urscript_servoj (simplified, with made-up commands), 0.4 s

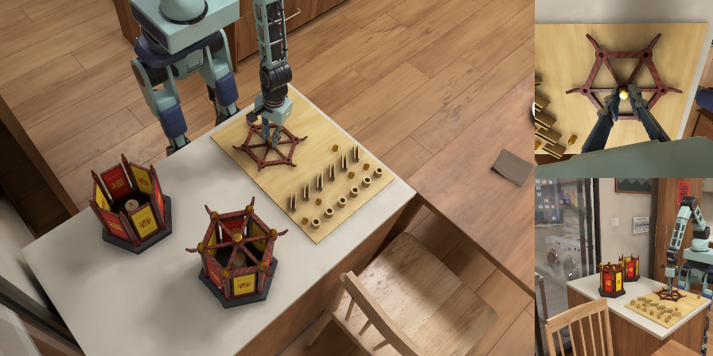R joints -4 46 -4 118 12 16 66, 443 7 47, 0 0 -100, -97 -26 0, 21. Torso joints 436. Base. Camera 1043 -599 1190, -37 37 -85, 66 75 4
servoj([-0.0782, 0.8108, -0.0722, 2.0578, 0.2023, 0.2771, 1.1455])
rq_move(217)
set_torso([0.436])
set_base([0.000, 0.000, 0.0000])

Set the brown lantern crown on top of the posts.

servoj([-0.0567, 0.6857, -0.0957, 2.0938, 0.1778, 0.3666, 1.1113])
rq_move(232)
